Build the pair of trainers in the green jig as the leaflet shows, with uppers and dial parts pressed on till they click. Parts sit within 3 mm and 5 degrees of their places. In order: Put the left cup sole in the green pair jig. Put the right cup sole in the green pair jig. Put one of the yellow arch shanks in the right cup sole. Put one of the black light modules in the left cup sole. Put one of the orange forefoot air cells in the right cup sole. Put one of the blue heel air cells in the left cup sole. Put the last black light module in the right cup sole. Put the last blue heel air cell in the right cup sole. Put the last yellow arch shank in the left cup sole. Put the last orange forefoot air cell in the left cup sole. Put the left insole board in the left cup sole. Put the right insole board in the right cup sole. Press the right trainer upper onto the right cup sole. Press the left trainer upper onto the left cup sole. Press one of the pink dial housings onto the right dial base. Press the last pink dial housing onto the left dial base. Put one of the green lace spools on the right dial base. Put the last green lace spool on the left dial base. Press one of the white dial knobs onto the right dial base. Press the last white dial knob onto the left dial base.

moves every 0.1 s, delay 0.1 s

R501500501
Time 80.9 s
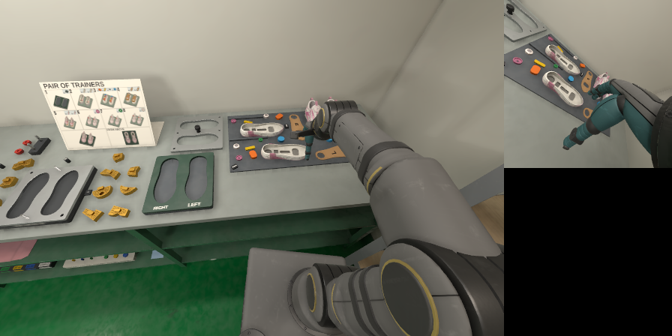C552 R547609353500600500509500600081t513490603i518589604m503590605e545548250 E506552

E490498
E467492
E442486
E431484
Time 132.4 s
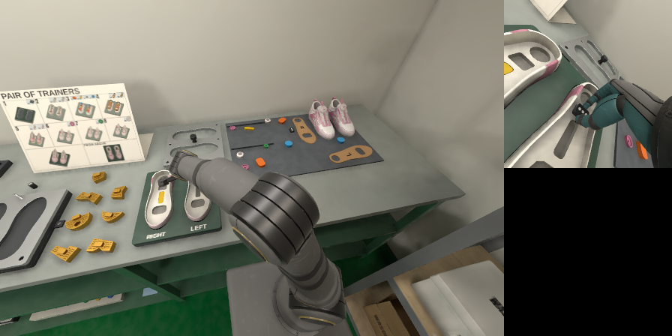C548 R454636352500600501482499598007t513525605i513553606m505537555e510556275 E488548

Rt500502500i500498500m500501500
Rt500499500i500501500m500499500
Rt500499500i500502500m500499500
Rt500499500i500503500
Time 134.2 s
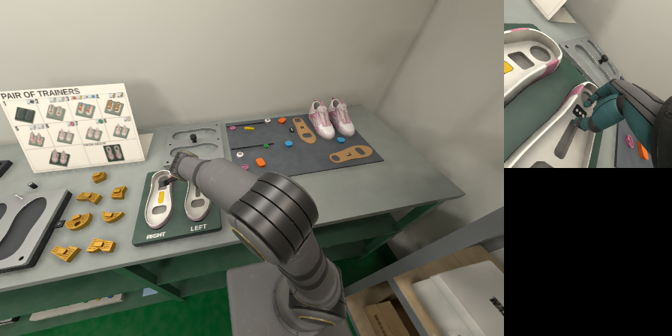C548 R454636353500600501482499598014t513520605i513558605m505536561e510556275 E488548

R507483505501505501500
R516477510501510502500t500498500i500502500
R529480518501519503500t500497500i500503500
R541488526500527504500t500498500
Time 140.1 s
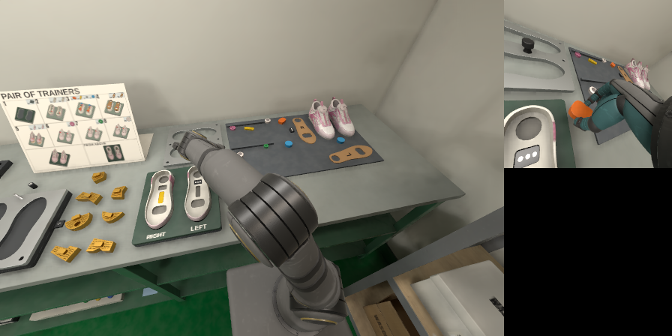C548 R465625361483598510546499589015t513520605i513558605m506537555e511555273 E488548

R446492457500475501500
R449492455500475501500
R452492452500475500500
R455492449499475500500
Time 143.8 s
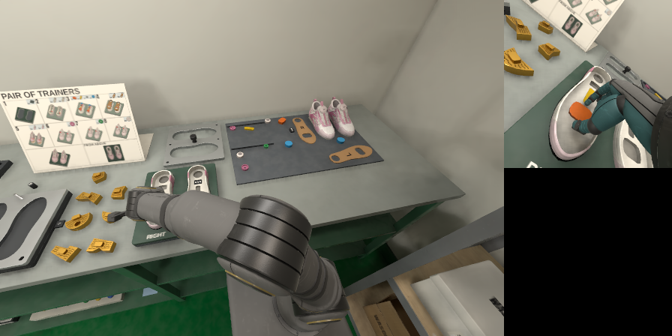C548 R428636324480598496481500598023t513515605i513563605m506537557e508556268 E488548

R503481512500498499500m500499503
R507475525500497499500t500498500i500502500m500499504
R512478545501494498500t500498500i500503500m500500503
R518486561501492498500m500500502
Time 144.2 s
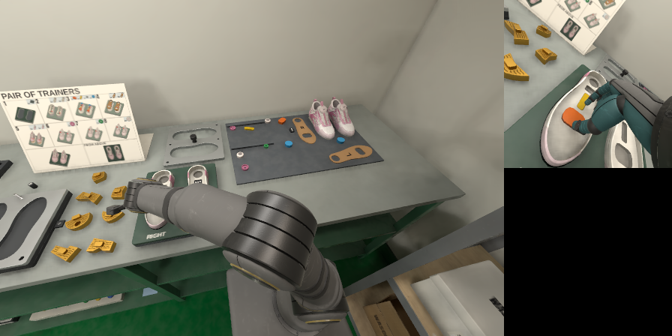C548 R430630330482598495479500598024t513514605i513564605m506536561e510555271 E488548

R524493570501491497500t500498500i500503500
R529495572501491497500
R534496569501491497500
R539495566502491498500
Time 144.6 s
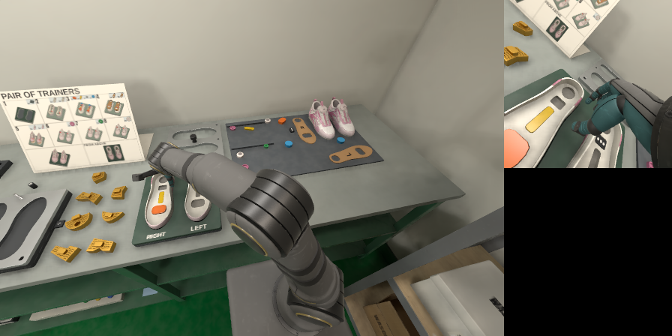C548 R437627350486599495470501595027t513512605i513567605m506536562e510557279 E488548

R544495563502491498500
R549495560502491498500
R553496556502491498500
R557496552502491498500
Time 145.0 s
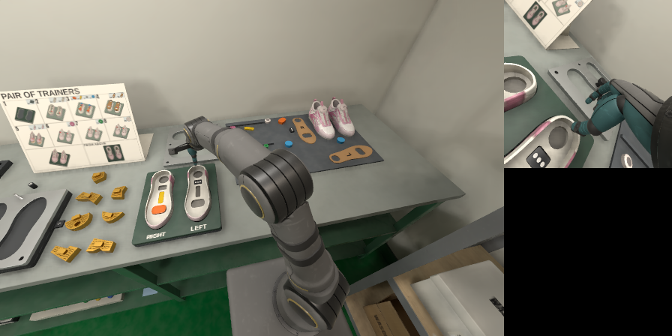C548 R451626373489599495459500591028t512512605i513567605m506536562e513559291 E488548

R560496547502492498500
R563496543501492498500
R565496539501492498500
R568496536502492498500
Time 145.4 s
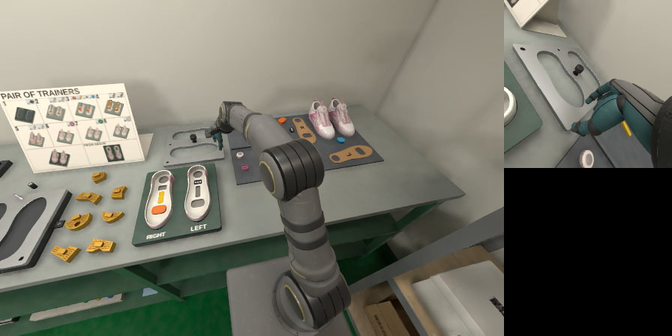C548 R475624393493600496449500586028t512512605i513567605m506536562e523563303 E488548

R570496531502492498500e523510519
R571496526502492498500
R573496521502492497500
R574496518502493498500
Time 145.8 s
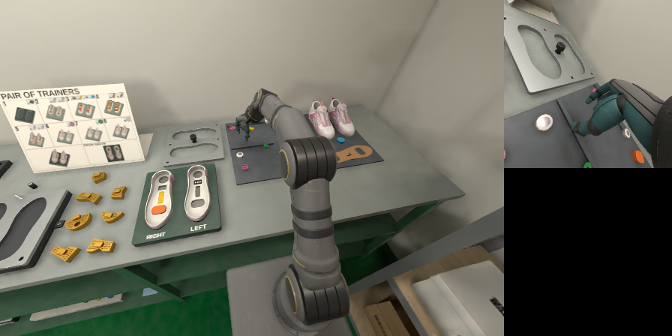C548 R497623403495600497441500581028t512512605i513567605m506536562e530566308 E488548

R575496513501493498500
R575497509501493498500
R573499505501493498500
R568504503501493498500
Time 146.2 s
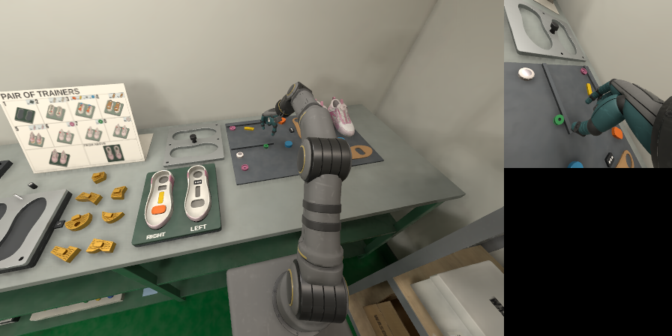C548 R527622408498600499433500574028t512512605i513567605m506536562e543571314 E488548

R551517501501495498500
R531528501
R513531500
R505525500
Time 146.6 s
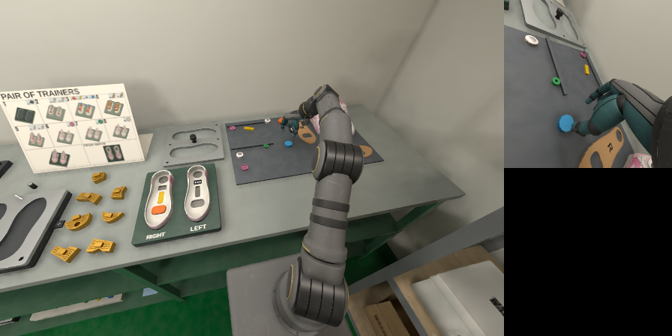C548 R544628409500600500429500571028t512512605i513567605m506536562e549576316 E488548

R501515500500500500500
hold
hold
hold
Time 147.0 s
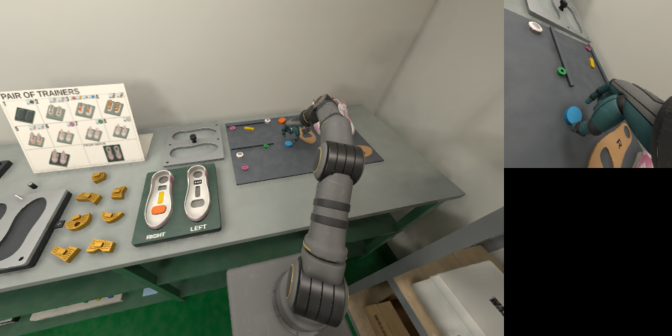C548 R545633409500600500429500571028t512512605i513567605m506536562e550576317 E488548

hold
hold
R499499499
hold
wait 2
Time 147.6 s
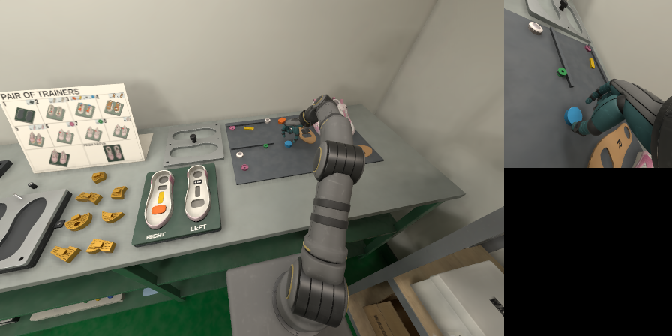C548 R544633409500600500429500571028t512512605i513567605m506536562e549576317 E488548

hold
R500504500
R500508500
R500511500
R501511500
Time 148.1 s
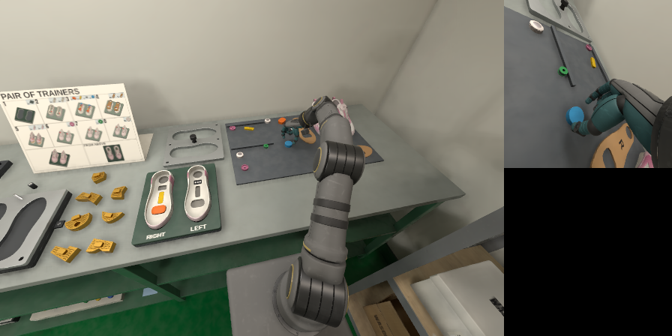C548 R544636409500600500429500571028t512512605i513567605m506536562e550576317 E488548

R501511500
R501510500
R501507500
hold
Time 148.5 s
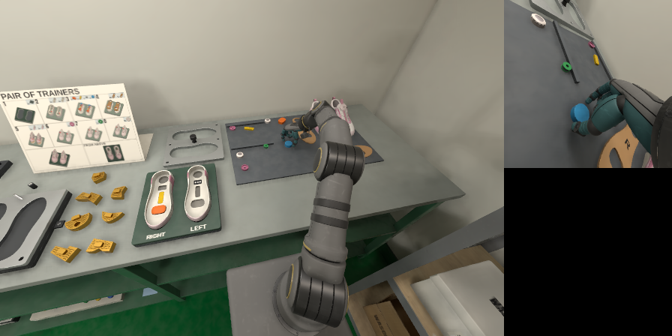C548 R544639409500600500429500571028t512512605i513567605m506536562e550577317 E488548

hold
Rt500504500i500497500
Rt500506500i500495500
Ri500495500
Rt500505500i500495500
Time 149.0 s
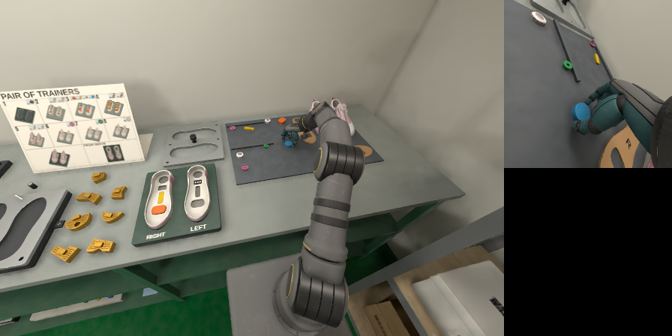C548 R545640409500600500429500571022t513515605i513564606m506536562e550577317 E488548

Rt500505500i500494500
Ri500494500
Rt500502499i500496499
Rt501506498i501493498m500500498
Rt501507498m500500497
Rt501509499i501493499
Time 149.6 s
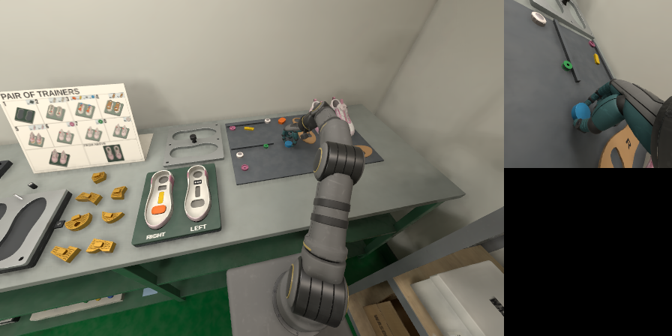C548 R545640409500600500429500571018t513518604i513560605m506536561e550577317 E488548

Rt500508499m500500497
Rm500500497
hold
hold
R500497500m500500498
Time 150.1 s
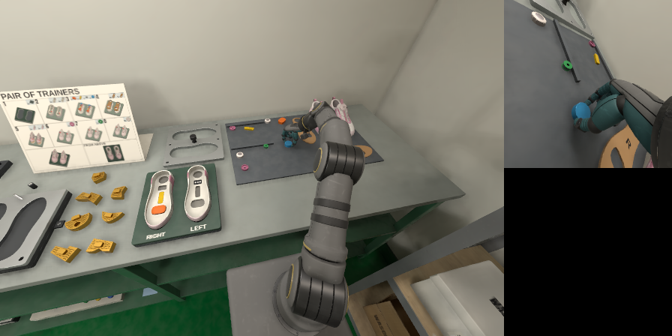C548 R545640409500600500429500571017t513519604i513560605m506536557e550577317 E488548

R499493500
R495482498500497500500
R486472495500492499500
R468474489500482497500m500501499
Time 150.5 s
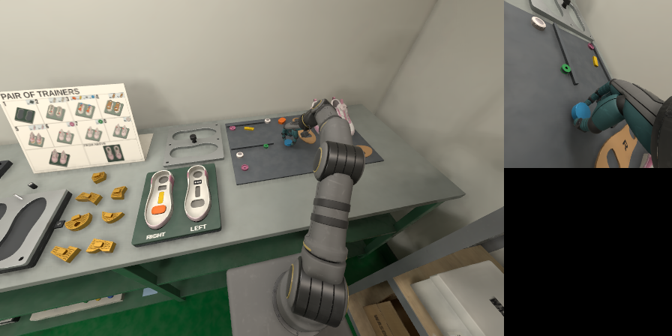C548 R544636408500600500428500569017t513519604i513560606m506536555e550577317 E488548

R450483484500473495500
R438491480499467495500
R436494478499465494500
R438495477500464494500
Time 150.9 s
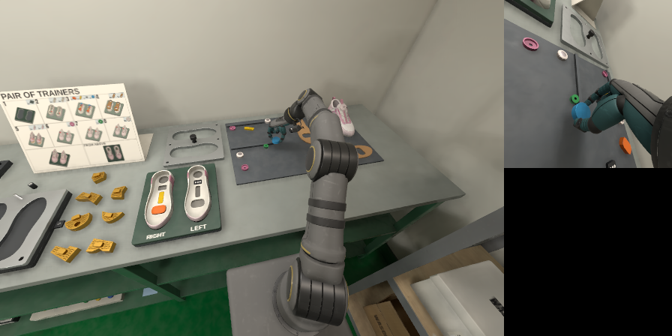C548 R523629402507600501407506537018t513519604i513560606m506537554e543574316 E488548

R441495475501464494500
R443495474501464494500
R446495472501464495500
R449495472502464495500
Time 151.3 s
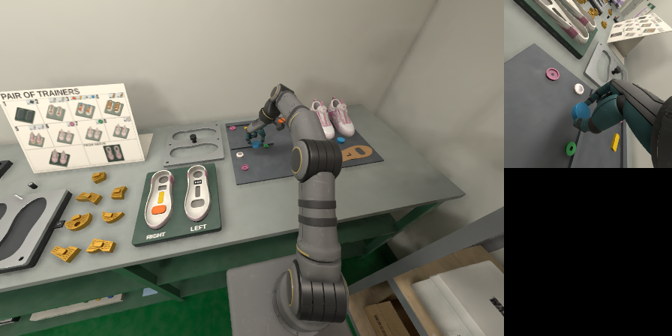C548 R505628394513599507401513499018t513519604i513560606m506537554e537574317 E488548

R451495472503464495500
R453495471503465495500
R454496471503465495500
R456495471504465496500
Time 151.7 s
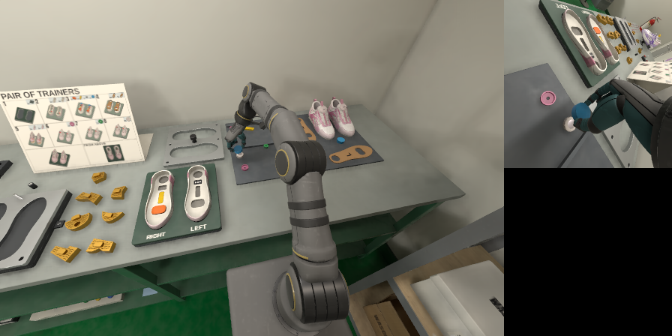C548 R487626384514598516412520456018t513519604i513560606m506537554e529575317 E488548

R458495470505464496500
R459495470505464497500
R459495470505464497500
R460496470505464498500
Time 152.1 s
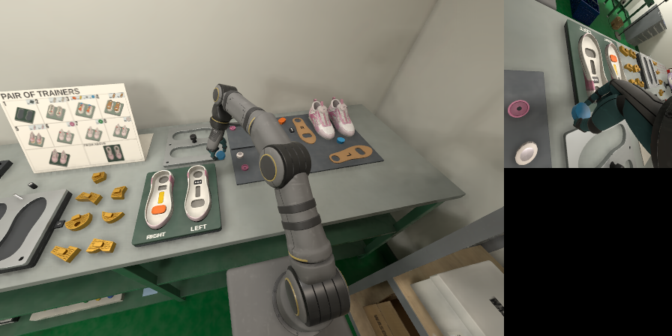C548 R470624372507595529445528421018t513519604i513560606m506537554e519575314 E488548

R461497470506465498500
R463501471506466499500
R466506474505469499500
R477512482503479499500
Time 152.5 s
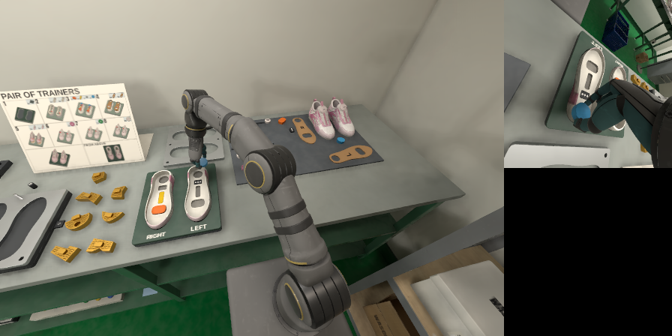C548 R457624363497593536479534409018t513519604i513560606m506537554e513575312 E488548

R489515492
R498511498
hold
hold
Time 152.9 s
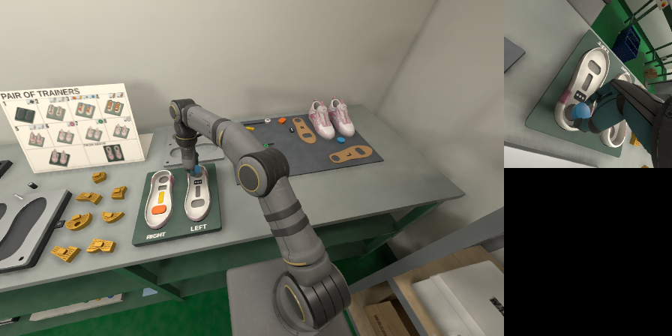C548 R452629360493593537492536407018t513519604i513560606m506537554e510576311 E488548

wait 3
R502500501
hold
hold
R501499500
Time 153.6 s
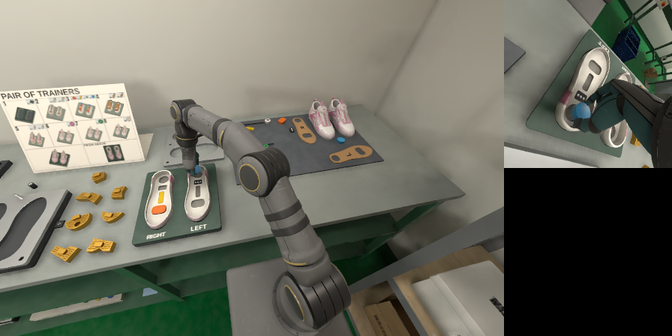C548 R453629360493593537491536407018t513519604i513560606m506537554e510576311 E488548

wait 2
R500504501
R499508501499499499500
R499510501
R500509500
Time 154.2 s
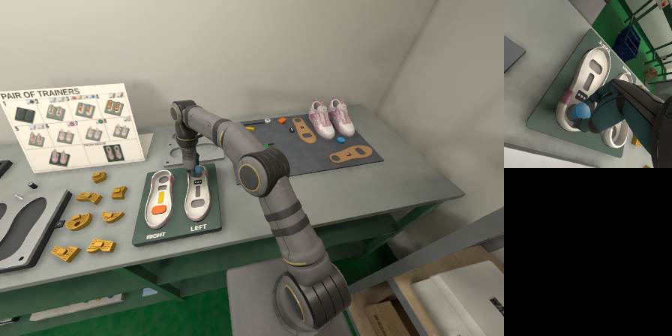C548 R453630360493593537492536407018t513519604i513560606m506537554e509577312 E488548

R501508500
R501506500
R501504500
Rt501505499i501494499
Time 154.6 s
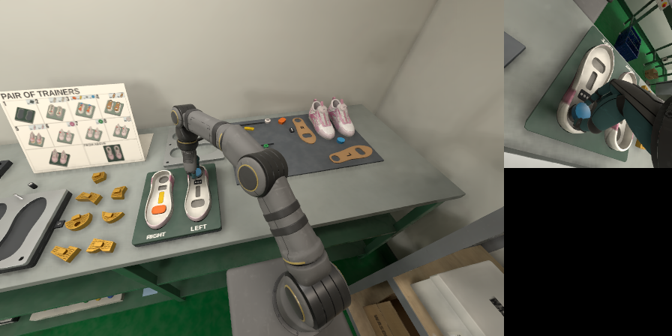C548 R452634360493593536492535407018t513519604i513560606m506537554e509578312 E488548

Rt500502500i500498500
Rt500499500i500501500
Rt500499500i500501500
Rt500498500i500502500
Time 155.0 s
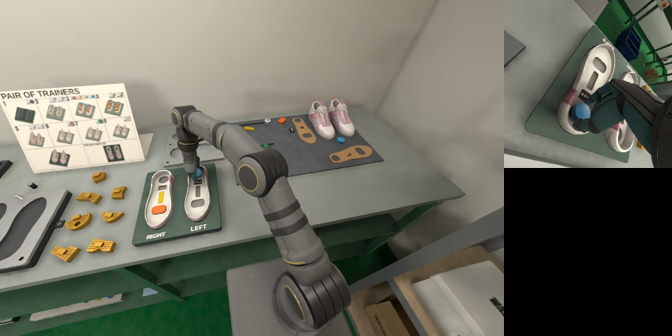C548 R452634360493593536493535407020t513517605i513562606m506537554e509578312 E488548

Rt500498500i500502500
Rt500497500i500504500
hold
hold
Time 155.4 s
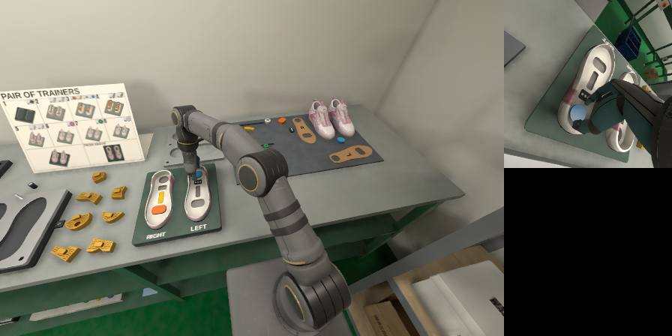C548 R452634360493593536492535407023t512515605i513564606m506537554e509578312 E488548

Rm500500502
hold
hold
R501495500
R501490500
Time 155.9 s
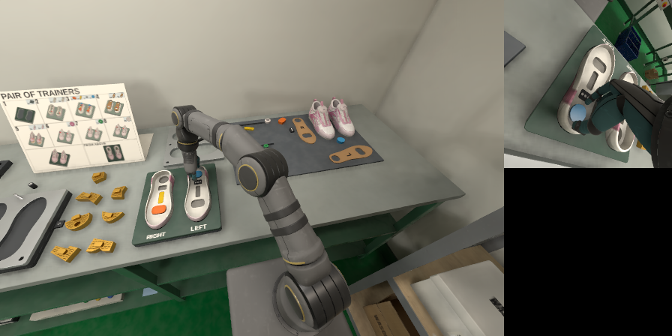C548 R453634360493593536492535407025t512514605i513565606m506537556e509578312 E488548

R501482500m500499502
R501478500i500499500m500499504
R501482501m500500505
hold
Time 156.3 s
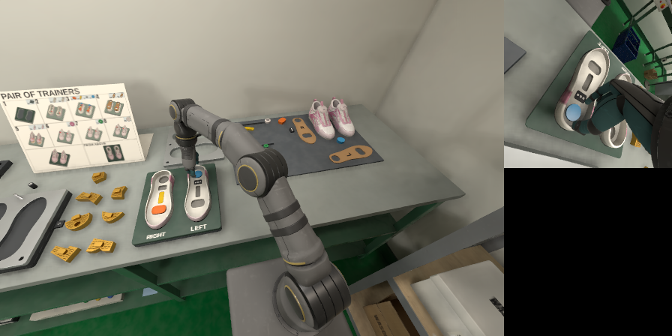C548 R452628360493593536493536407024t512514605i513565606m506536559e509577312 E488548

R501497500
Rm500500501
Rm500500501
B500499500
B500491500
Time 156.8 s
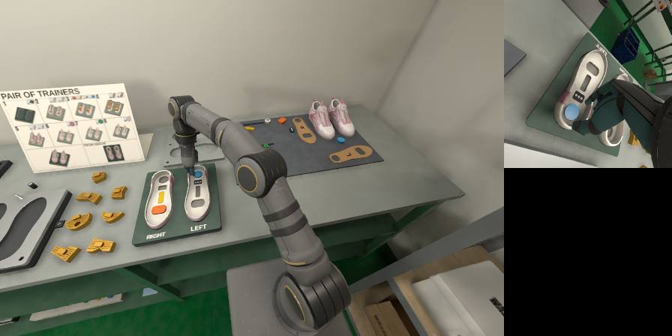C548 R453626360493593536493535407024t512514605i513565606m506537562e509577311 E488548

B500477500
B500462500
B500451499
B500445499
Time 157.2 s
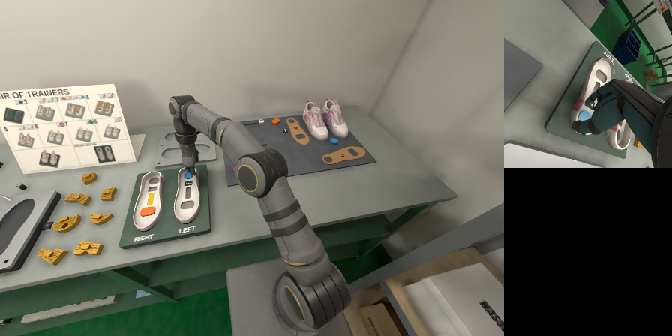C548 R453626360493593536492536407024t512514605i513565606m506537562e507577311 E488548

B500446499
B500451500
B500462500
B500477500
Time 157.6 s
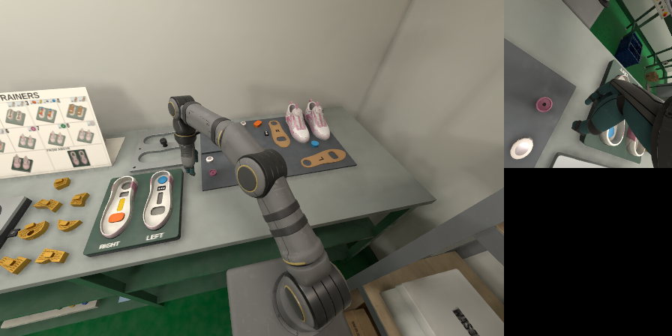C548 R452626360493593536492535407024t512514605i513565606m506537562e508577311 E488548

hold
hold
hold
hold
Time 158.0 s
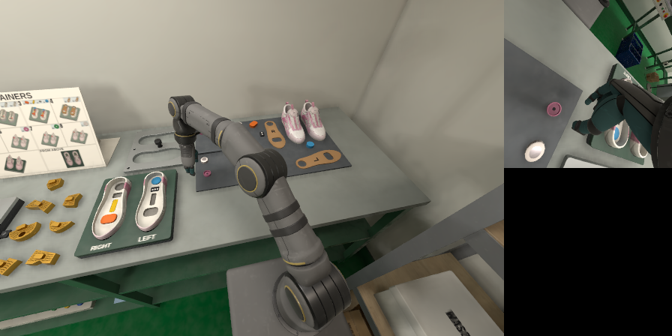C548 R453626360493593536493535407024t512514605i513565606m506537562e509577312 E488548

hold
hold
R503500504499506500500
R505500508498514501500
R508500514497524501500
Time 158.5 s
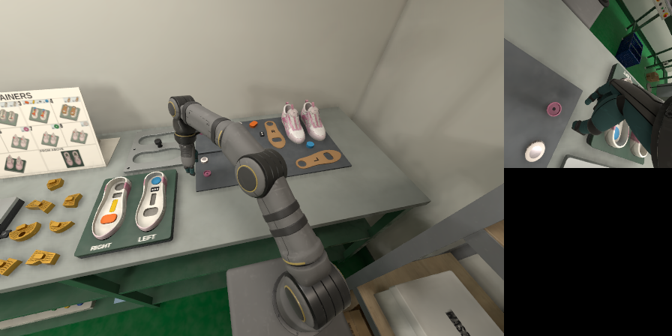C548 R453626360494593536491535407024t512514605i513565606m506537562e509577312 E488548

R511500518496531501500
R512500521495536501500
R513500522495537502500
R513500524496537503500
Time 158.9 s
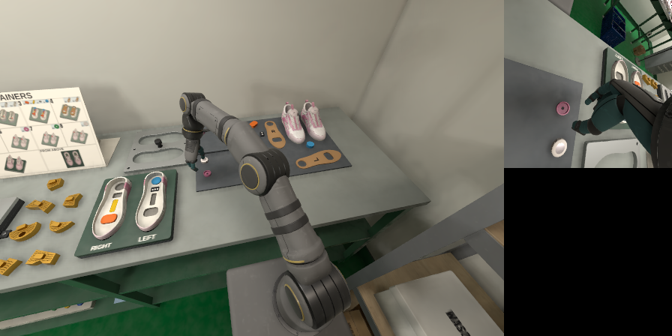C548 R456627366505595532459531414024t512514605i513565606m506537562e511579314 E488548

R514499526496537503500
R515500528497537503500
R516500529497537503500
R516500530497537504500
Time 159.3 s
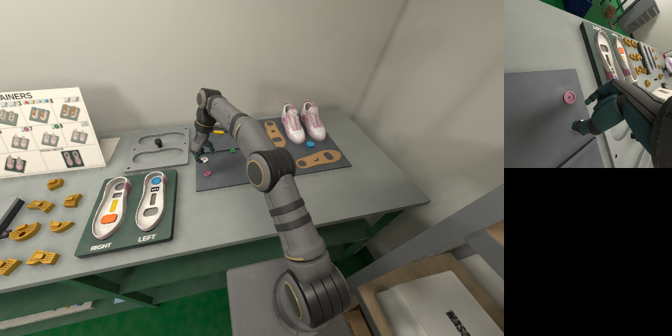C548 R461627375515596522423525441024t512514605i513565606m506537562e514580317 E488548

R517500532497537505500
R519500533498537505500
R522500535499537505500
R525500536499537505500
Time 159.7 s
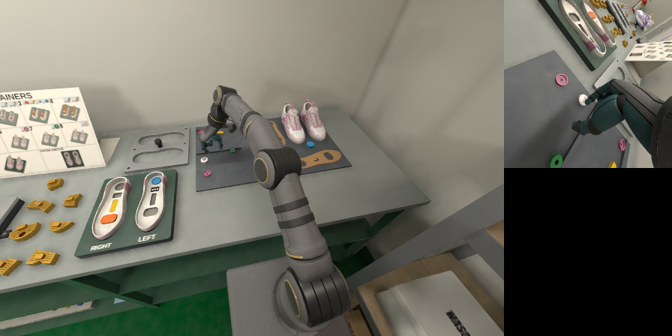C548 R467627385517598510404519481024t512514605i513565606m506537562e518581319 E488548

R528501537499537505500
R530501537500537505500
R532500538501537505500
R536500537501538505500
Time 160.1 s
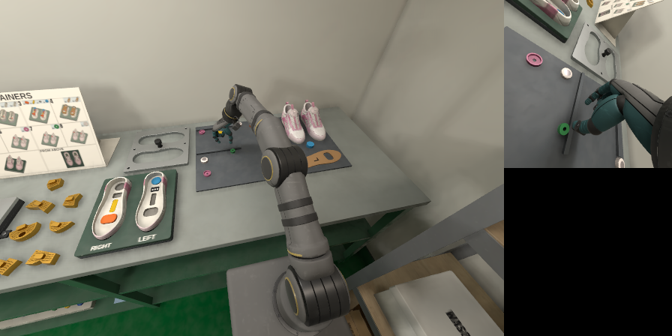C548 R476628398514599501405513527024t512514605i513565606m506537562e522582320 E488548

R539500537501537504500
R544500535502537504500
R547500534503537504500
R551500533504537504500
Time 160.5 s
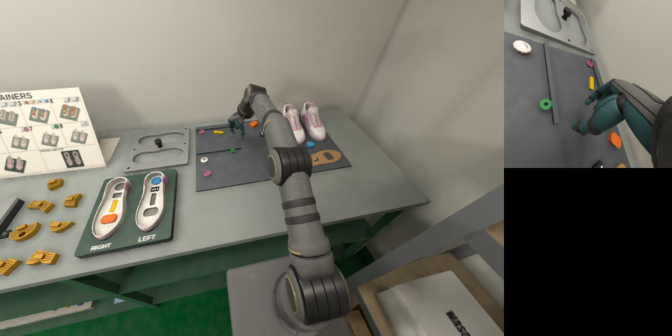C548 R490628411508600497426508567024t512514605i513565606m506537562e526582321 E488548

R553501532504537504500
R552505530503535503500
R546511526503532503500
R530516518502521502500
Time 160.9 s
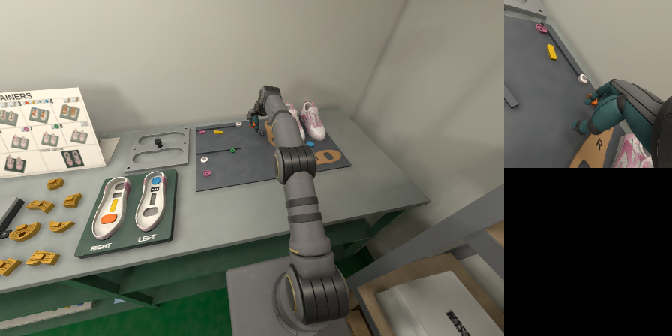C548 R508629423501600498464502593024t512514605i513565606m506537562e529584323 E488548

R514517509
R504512503
hold
R500502499
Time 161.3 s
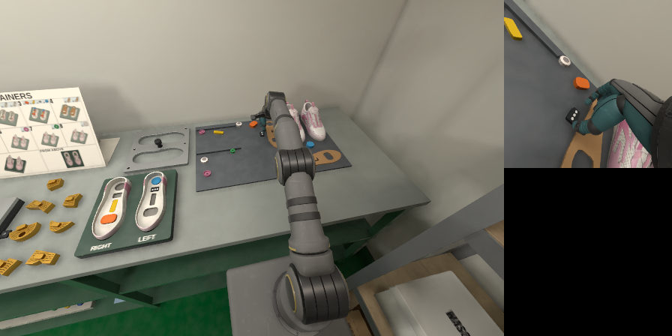C548 R516634428499600500482500598024t512514605i513565606m506537562e529587324 E488548

hold
hold
R500505500500501499500
R500511500
